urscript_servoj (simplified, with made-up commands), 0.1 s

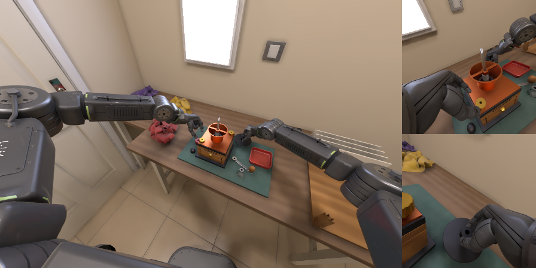R joints 70 34 -84 73 60 -41 54, 664 -123 51, 0 34 -94, 100 0 0, 10, tips 13 24 104, 13 56 105, 6 37 52, -8 35 47, -18 35 43. L joints 105 47 -117 103 94 -28 41, 548 98 162, -16 -40 -90, -93 36 0, 20, tips 13 -17 104, 13 -62 105, 5 -36 63, -8 -34 56, -17 -33 50. Torso joints 700. Base. Camera 135 15 573, 70 13 -70, 18 -98 0
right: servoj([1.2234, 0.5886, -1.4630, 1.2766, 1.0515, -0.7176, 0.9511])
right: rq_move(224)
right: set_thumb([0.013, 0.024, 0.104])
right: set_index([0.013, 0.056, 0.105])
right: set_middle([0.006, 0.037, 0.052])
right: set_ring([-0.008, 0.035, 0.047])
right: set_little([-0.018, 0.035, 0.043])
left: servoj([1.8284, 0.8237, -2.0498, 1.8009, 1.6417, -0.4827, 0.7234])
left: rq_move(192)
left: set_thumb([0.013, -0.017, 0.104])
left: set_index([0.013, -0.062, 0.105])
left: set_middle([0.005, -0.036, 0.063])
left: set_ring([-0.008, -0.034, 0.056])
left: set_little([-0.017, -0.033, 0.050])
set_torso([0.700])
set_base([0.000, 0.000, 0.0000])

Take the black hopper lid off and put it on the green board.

right: servoj([1.1891, 0.5713, -1.4655, 1.2417, 1.0277, -0.6810, 0.9497])
right: rq_move(255)
right: set_thumb([0.014, 0.036, 0.101])
right: set_index([0.015, 0.043, 0.101])
right: set_middle([0.006, 0.038, 0.052])
right: set_little([-0.018, 0.036, 0.043])
left: set_index([0.013, -0.063, 0.105])
left: set_ring([-0.009, -0.034, 0.055])
left: set_little([-0.018, -0.033, 0.050])
set_base([0.000, 0.000, 0.0003])
